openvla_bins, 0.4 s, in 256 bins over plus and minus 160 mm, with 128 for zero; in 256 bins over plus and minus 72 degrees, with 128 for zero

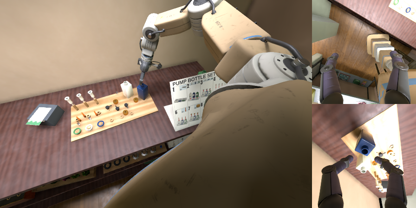R -85 -151 727, -25 55 80, -14 80 -59, 53, tips 0 -35 146, 0 34 147. L -461 175 101, 0 60 80, 67 -60 45, 126, tips 0 75 146, 0 -74 147. Base. Head -48 53. Camera 1467, 0 -60 -80

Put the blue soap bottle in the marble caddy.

126 133 133 128 127 128 108 128 128 128 128 128 128 128 128 128 128 128 128 255 128 128 128 128 128 128 128 128 128 128 128
